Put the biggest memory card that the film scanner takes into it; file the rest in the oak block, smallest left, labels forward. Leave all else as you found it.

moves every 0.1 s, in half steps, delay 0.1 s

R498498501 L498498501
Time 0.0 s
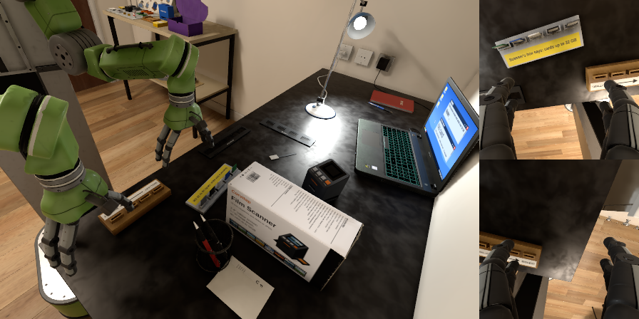C541 R440609314500600500464500407126t518426647i518574647m482574647r482426647e368563337 L472610380500600499425499433126t518574647i518426647m482426647r482574647e402558410

E507490
E524465
E547432
E567404
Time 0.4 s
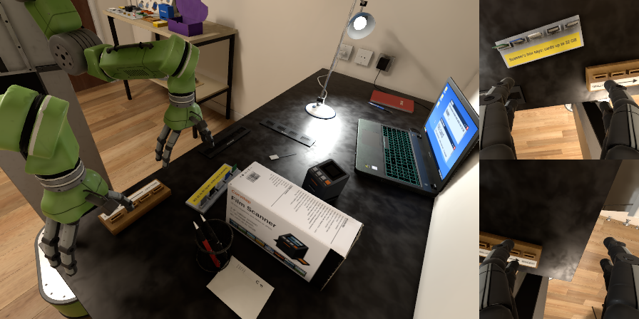C541 R440609314500600500464500407126t518426647i518574647m482574647r482426647e368563337 L472609380500600499425499433126t518574647i518426647m482426647r482574647e402558410

E576391
E572398
E554423
hold
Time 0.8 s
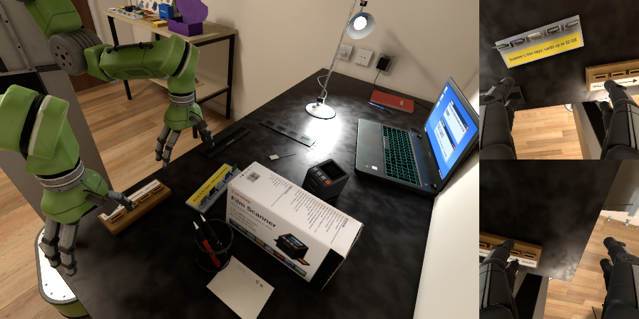C541 R440609314500600500464500407126t518426647i518574647m482574647r482426647e368563337 L472609380500600499425499433126t518574647i518426647m482426647r482574647e402558410

hold
hold
hold
hold
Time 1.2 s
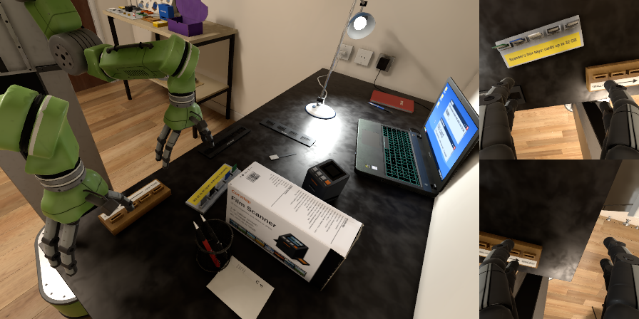C541 R440609314500600500464500407126t518426647i518574647m482574647r482426647e368563337 L472609380500600499425499433126t518574647i518426647m482426647r482574647e402558410

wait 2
E494503
E472515
E441532
E407549
E383562
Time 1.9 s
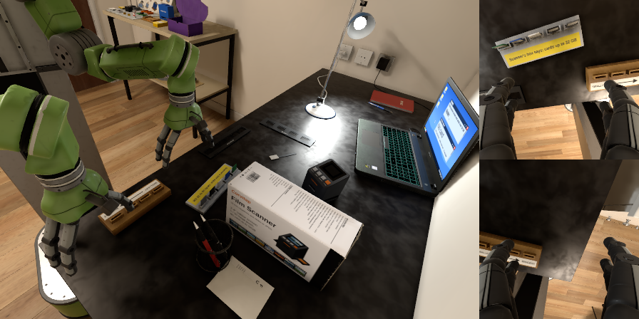C541 R440609314500600500464500407126t518426647i518574647m482574647r482426647e368563337 L472609380500600499425499433126t518574647i518426647m482426647r482574647e402558410

E372567
E378565
E399553
E433535
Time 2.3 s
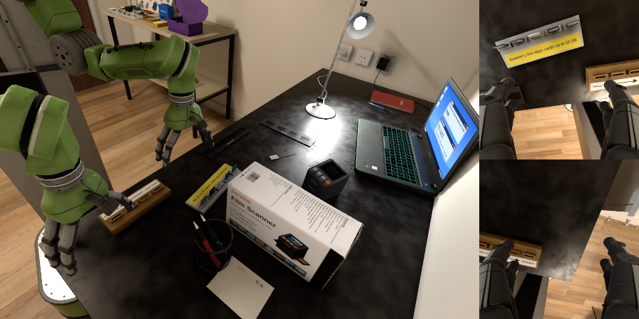C541 R440609314500600500464500407126t518426647i518574647m482574647r482426647e368563337 L472609380500600499425499433126t518574647i518426647m482426647r482574647e402558410

hold
hold
hold
hold
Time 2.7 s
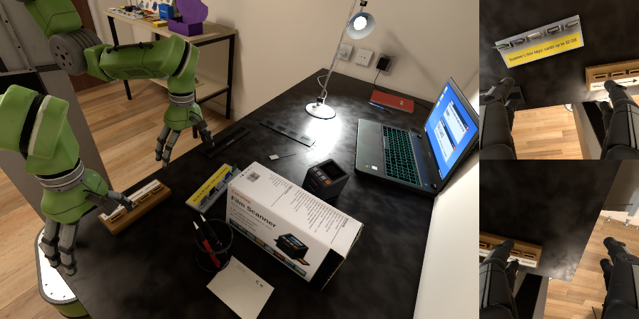C541 R440609314500600500464500407126t518426647i518574647m482574647r482426647e368563337 L472609380500600499425499433126t518574647i518426647m482426647r482574647e402558410

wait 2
L502484491500508500500t500499500i500501500m500501500r500499500
L507468482500518500500t500495500i500505500m500505500r500495500
L515454471500526500500i500505500m500505500r500495500
L522448463500532500500t500495500i500505500m500505500r500495500
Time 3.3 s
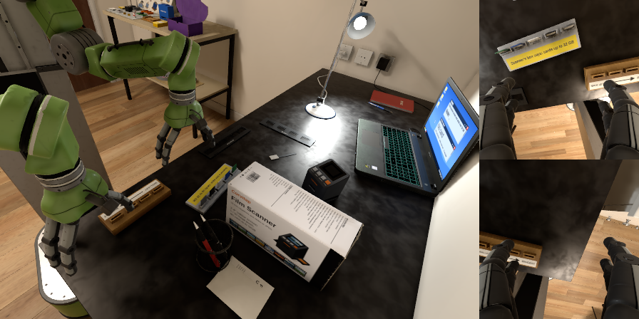C541 R440609314500600500464500407126t518426647i518574647m482574647r482426647e368563337 L474605377500600499420499440125t518571647i518429647m482429647r482571647e406556409

L525446456500536500500t500497500i500504500m500504500r500496500
L528448453500538500500t500497500i500504500m500504500r500496500
L529452448500538500500t500497500r500497500
Re501500498 L532456445498536499500t500501500r500499500e549468468
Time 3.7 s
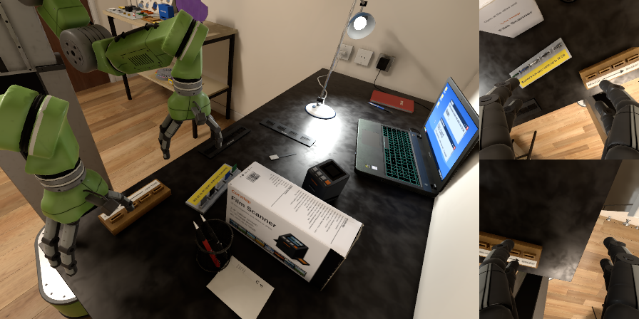C541 R440609314500600500464500407126t518426647i518574647m482574647r482426647e368563337 L480594367500600500406499465115t518566647i518435647m482435647r482565647e417552403

L531462443498536499500t500493502i500512502m500512502r500488502e547464467
Re500496500 L533464441500536500500t500499500i500501500m500501500r500500499e548462463
L535468438501538498500t500494501i500508501m500508501r500492501e552468458
Re500502500 L537472436498538499500t500502499i500495499m500495499r500505499e551470457
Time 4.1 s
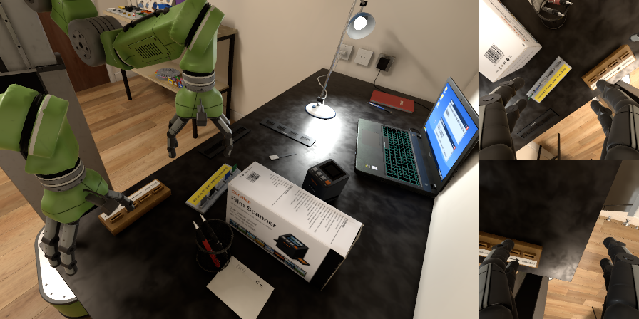C541 R440609314500600500464500407126t518426647i518574647m482574647r482426647e368562337 L488586354499600500400499492106t518562648i518441648m482441648r482560647e428544395

L538472435498536499500t500502499
L537472436498536499500
R497498500 L537472436498538499500
L537472436498536499500
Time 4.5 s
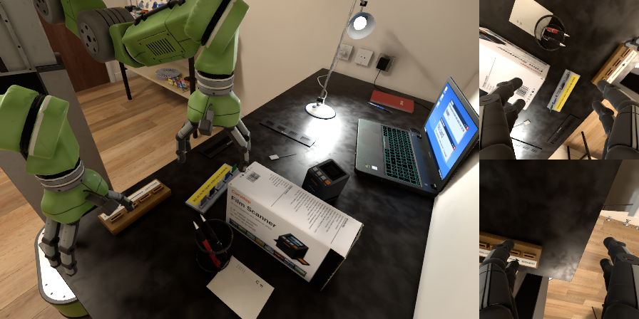C541 R440609314500600500464500407126t518426647i518574647m482574647r482426647e368562337 L496581342499600500401499517110t518564647i518437647m482437647r482563647e437539387

L537470436498536499500
L537472436500536497500
L535474438500536497500
L533474441498534499500
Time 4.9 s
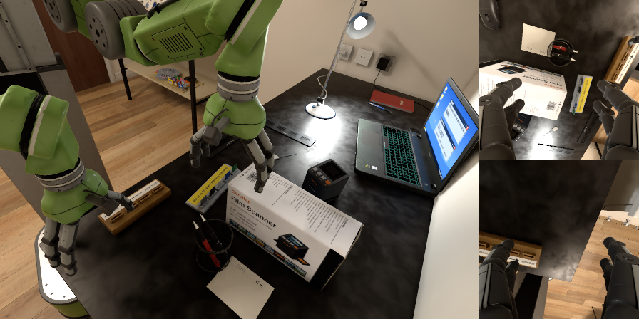C541 R440609314500600500464500407126t518426647i518574647m482574647r482426647e367563337 L505575328499600501410499544111t518564647i518437647m482437647r482563647e448533375

L525478456498526499500
L515486471498518499500e521490476
L505492485e511500488
L500496497498502499500e503504497
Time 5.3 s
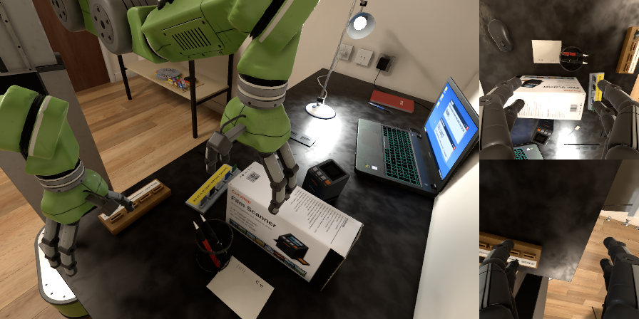C541 R440610313500600500464500407126t518426647i518574647m482574647r482426647e367563337 L511571317499600501421499562111t518564647i518437647m482437647r482563647e455527366

Le500502500
L496498502
hold
hold
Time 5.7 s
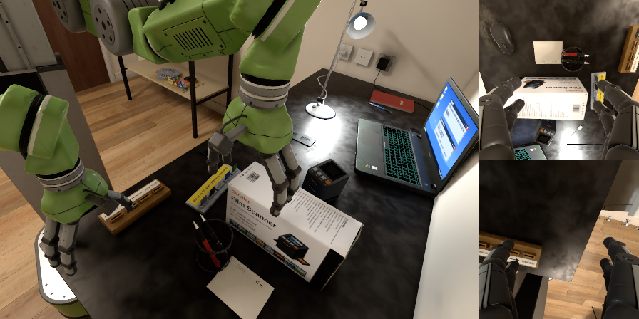C541 R440609314500600500464500407126t518426647i518574647m482574647r482426647e368563337 L511571317500600500422500562111t518564647i518437647m482437647r482563647e455527367

B499503499
B497508497
B494513494
B492519492
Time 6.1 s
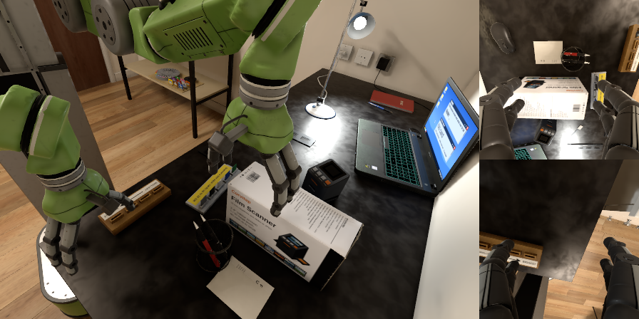C541 R440609314501600501463501407126t518426647i518574647m482574647r482426647e368563338 L512571317500600500422500562111t518564647i518437647m482437647r482563647e456527368

B490525489
B488530487
B485534485
B484538483
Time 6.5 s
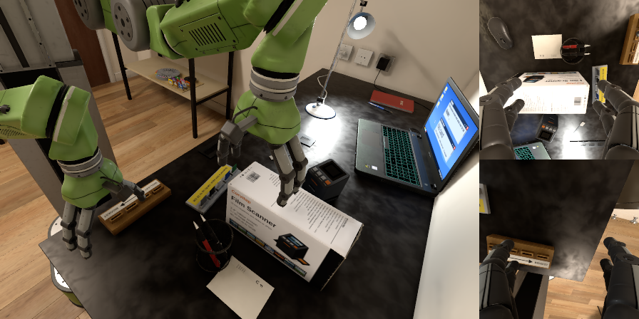C541 R444609323501600500460501408126t518426647i518574647m482574647r482426647e372563348 L516571323500600500424500565111t518564647i518437647m482437647r482563647e461527374

B483543481
B481548480
B479551478
B478553477
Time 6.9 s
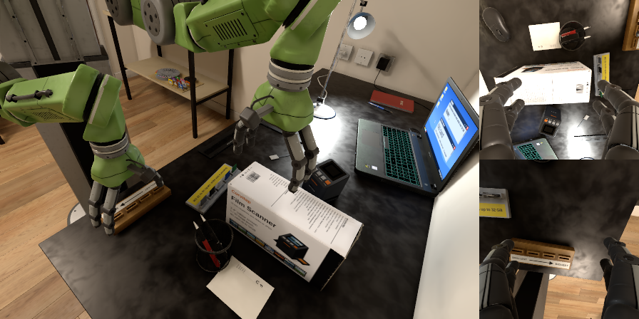C541 R451609335501600500455501411126t518426647i518574647m482574647r482426647e381563364 L522571331500600500428500569111t518564647i518437647m482437647r482563647e471527385

B477557476
B477559475
B476561474
B475562473
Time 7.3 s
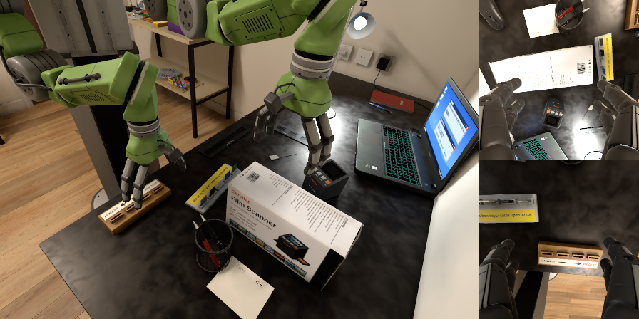C541 R461609351501600500448500414126t518426647i518574647m482574647r482426647e393563384 L532571342500600500434500575111t518564647i518437647m482437647r482563647e484527399

B475563473
B475563473
B475562473
B475562473
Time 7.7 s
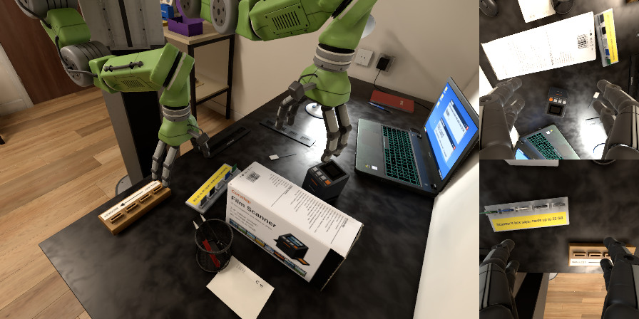C541 R476609369500600500441500420126t518426647i518574647m482574647r482426647e413563411 L546571353500600500441500581111t518564647i518437647m482437647r482563647e505527416

B476561473
B477558474
B477557476
B478554477
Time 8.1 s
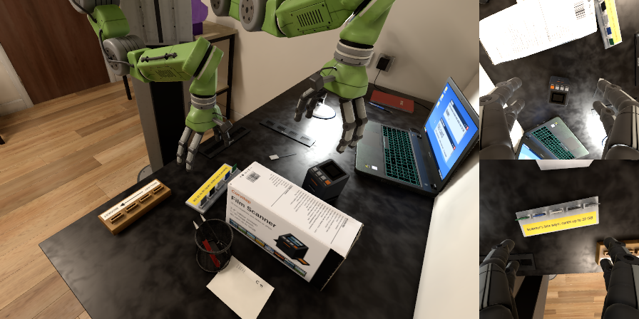C541 R487609382500600500435500424126t518426647i518574647m482574647r482426647e425563426 L556571361500600500447500585111t518564647i518437647m482437647r482563647e518527425

B480551478
B481547479
B482543481
B484539483
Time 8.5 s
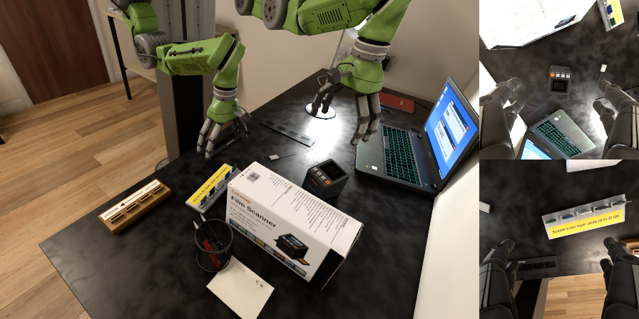C541 R501609394500600500430500429126t518426647i518574647m482574647r482426647e444563445 L567571368500600500453500588111t518564647i518437647m482437647r482563647e536527436

B486535485
B488530487
B490524490
B492519492
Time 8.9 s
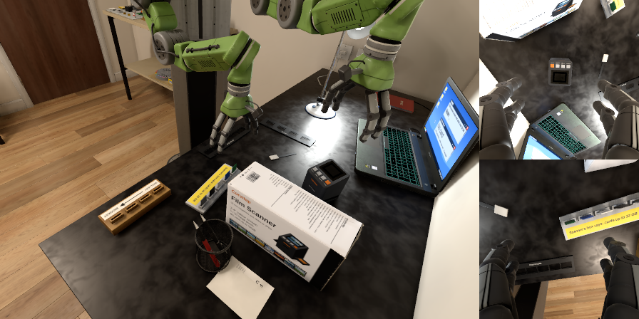C541 R508609400500600500427500432126t518426647i518574647m482574647r482426647e452563452 L573571372500600500456500590111t518564647i518437647m482437647r482563647e543527440

B494514494
B496508496
hold
hold
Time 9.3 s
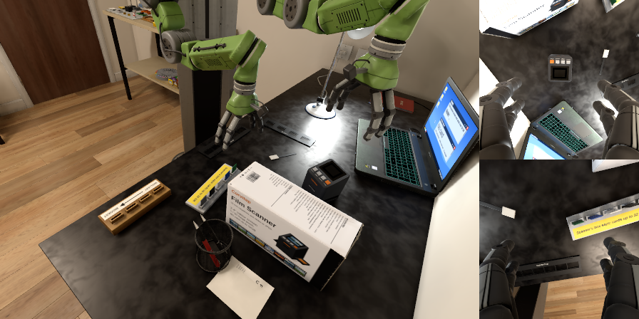C541 R511609403500600500426500433126t518426647i518574647m482574647r482426647e456563456 L576571373500600500458500591111t518564647i518437647m482437647r482563647e548527443

hold
hold
hold
hold
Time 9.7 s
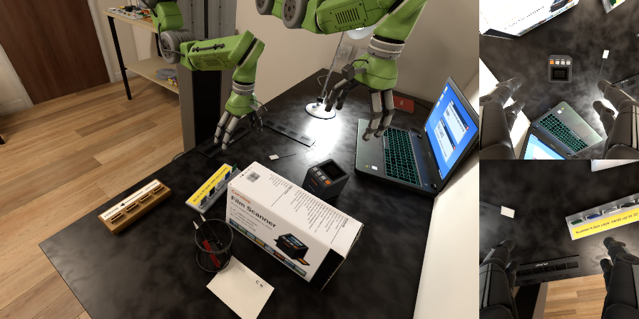C541 R510609402501600500426500433126t518426647i518574647m482574647r482426647e457563456 L575571373500600500458500591111t518564647i518437647m482437647r482563647e548527443

hold
hold
hold
R487500503498508500500t500503500i500497500m500497500r500503500 L498502501
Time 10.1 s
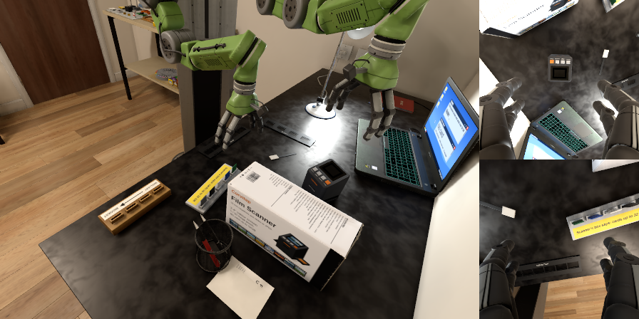C541 R510609402500600500426500433126t518426647i518574647m482574647r482426647e457563456 L576571373500600500458500591111t518564647i518437647m482437647r482563647e548527443

R474502506494516500500t500509500i500491500m500491500r500509500 L499508504
R463504507491524502500t500512500i500488500m500488500r500512500 L499512504
R454504509489530503500t500510500i500489500m500489500r500511500 L497516503
R448506509487534501500t500507500i500489500m500489500r500511500 L497520503
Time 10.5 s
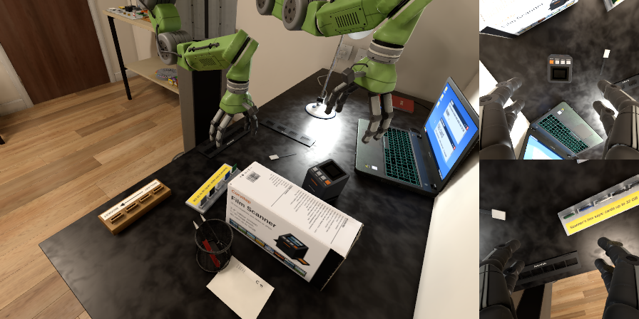C541 R503610403499600494416496446107t518438647i518561647m482561647r482439647e451567461 L576574373500600500458500591111t518564647i518437647m482437647r482563647e548529443

R446506509487534501500t500505500i500489500m500489500r500511500 L499522504
R446506509487534501500t500505500i500489500m500489500r500511500 L499526504
R447506507487534501500t500506500i500489500m500489500r500511500 L499530504
R447508507486534498500t500507500i500489500m500489500r500511500 L499532504
